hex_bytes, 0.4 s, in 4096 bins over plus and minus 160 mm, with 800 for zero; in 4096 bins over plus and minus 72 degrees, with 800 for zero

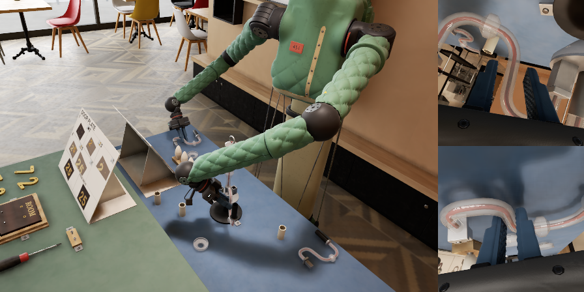R -140 1005 1566, 36 76 -54, 83 0 55, 12. L 84 894 954, 77 63 -5, -9 19 98, 30. Base. Camera 1028, 3 55 83, 100 -5 0

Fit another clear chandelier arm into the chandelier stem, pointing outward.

56C7C063377687B771FFF7887CD57B7C78177D7B92800800800
